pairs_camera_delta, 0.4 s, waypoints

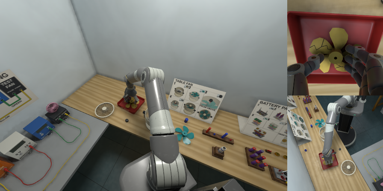R -120 53 1129, -2 68 73, -84 -40 36, 56, tips 0 -42 176, 30 36 178, 0 37 178, -30 39 178. Base. Head -27 46. Camera 890, 0 -70 -72

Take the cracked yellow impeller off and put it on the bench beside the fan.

position x=+0 y=+2 z=+1 rotation rx=-0.1 ry=+0.0 rz=+0.0 grip=-21 thumb thumb_x=+0 thumb_y=+15 thumb_z=-3 index index_x=+0 index_y=-7 index_z=-2 middle middle_x=+0 middle_y=-9 middle_z=-2 ring ring_x=+0 ring_y=-8 ring_z=-2 | base forward=+0 left=+0 turn_left=+0.0
